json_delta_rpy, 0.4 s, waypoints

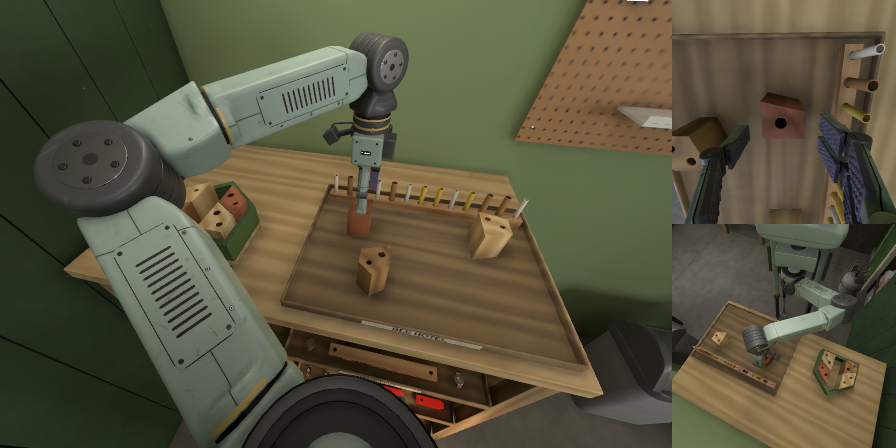R 671 -46 113, -1 -1 -100, 98 -21 0, 76. Base. Head 2 45. Camera 237 3 451, 71 2 -70, 3 -100 0

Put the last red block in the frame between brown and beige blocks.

{"arm": {"position": {"x": -0.2, "y": 1.3, "z": -20.7}, "rotation": {"roll": 0.1, "pitch": 0.0, "yaw": 0.5}}, "base": {"forward": 0.0, "left": -0.1, "turn_left": 0.0}}
